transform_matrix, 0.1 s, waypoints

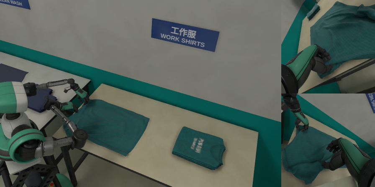R 383 111 1033, 17 2 -98, 98 8 17, 47, tips 15 16 124, 21 78 125, 4 78 126, -13 78 122, -28 80 109. L 565 335 862, 0 0 -100, -50 87 0, 17, tips 15 -31 124, 21 -62 125, 4 -63 125, -13 -63 122, -28 -65 109. Base. Camera 25 -1233 2336, 45 61 -65, 81 -58 2
right matrix: -0.087 0.981 0.172 0.383 0.996 0.084 0.020 0.111 0.005 0.173 -0.985 1.033; gripper: 0.047; thumb: 0.015 0.016 0.124; index: 0.021 0.078 0.125; middle: 0.004 0.078 0.126; ring: -0.013 0.078 0.122; little: -0.028 0.080 0.109
left matrix: -0.868 -0.497 0.001 0.565 -0.497 0.868 0.004 0.335 -0.002 0.003 -1.000 0.862; gripper: 0.017; thumb: 0.015 -0.031 0.124; index: 0.021 -0.062 0.125; middle: 0.004 -0.063 0.125; ring: -0.013 -0.063 0.122; little: -0.028 -0.065 0.109
base: 0.000 0.000 0.000

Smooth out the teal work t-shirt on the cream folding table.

right matrix: -0.086 0.981 0.172 0.383 0.996 0.084 0.020 0.110 0.006 0.173 -0.985 1.033; thumb: 0.015 0.015 0.124; index: 0.021 0.078 0.126; middle: 0.004 0.078 0.125; ring: -0.013 0.077 0.121
left matrix: -0.867 -0.498 0.000 0.565 -0.498 0.867 0.004 0.335 -0.002 0.003 -1.000 0.837; gripper: 0.016; middle: 0.004 -0.062 0.126
